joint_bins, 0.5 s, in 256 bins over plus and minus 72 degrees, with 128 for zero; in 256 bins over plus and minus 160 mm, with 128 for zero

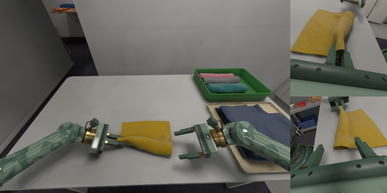R joints 25 61 -40 118 131 -56 120, 378 -138 67, -1 91 -42, 100 0 -2, 82. L joints 32 51 -49 106 128 -54 114, 409 102 22, 1 -92 -40, -100 0 -1, 13. Torso joints 236. Base. Head 0 45. Camera 192 0 522, 71 0 -71, 0 -100 0

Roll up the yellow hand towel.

126 123 124 134 107 145 137 190 128 128 128 128 128 128 128 15 128 128 128 128 128 128
